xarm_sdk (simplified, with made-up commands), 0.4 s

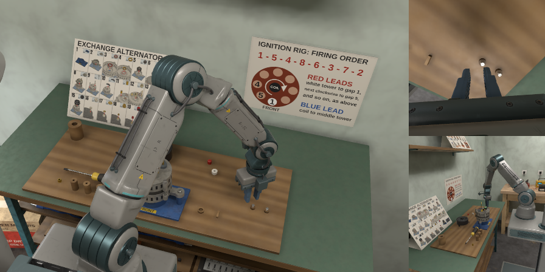R 461 -276 74, -1 1 -100, 62 -78 -1, 22. Base. Camera -416 -314 1087, 73 17 -67, 26 -96 4
arm.set_servo_cartesian([461.2, -275.7, 74.5, -179.5, 0.0, 38.5])
arm.set_gripper_position(168)
base.move(0.0, 0.0, 0.0)

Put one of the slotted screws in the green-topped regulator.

arm.set_servo_cartesian([464.6, -286.7, 57.1, -179.7, 0.1, 40.1])
base.move(0.0, 0.1, 0.0)
